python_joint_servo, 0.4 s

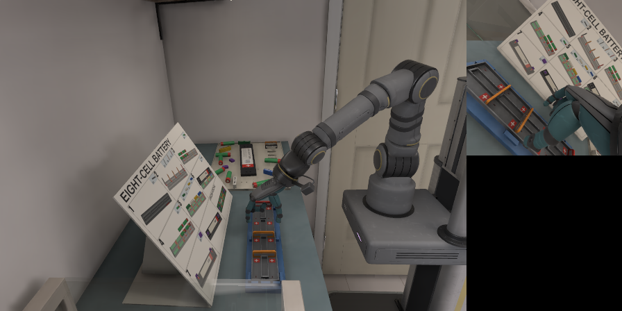R joints 91 -14 120 112 -15 29 44, 460 219 927, 1 1 -100, 100 1 1, 43, tips 12 2 105, 13 77 105, 5 37 62. Torso joints 461. Base. Camera 461 853 1389, 9 -91 -41, -100 -8 -6
arm.servo_j([1.590, -0.243, 2.102, 1.954, -0.256, 0.507, 0.773])
arm.gripper.move(0.043)
arm.move_thumb(0.012, 0.002, 0.105)
arm.move_index(0.013, 0.077, 0.105)
arm.move_middle(0.005, 0.037, 0.062)
torso.move(0.461)
base.move(0.000, 0.000, 0.000)

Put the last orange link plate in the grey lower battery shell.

arm.servo_j([1.609, 0.193, 2.036, 2.127, -0.770, 0.613, 0.900])
arm.move_thumb(0.012, 0.001, 0.105)
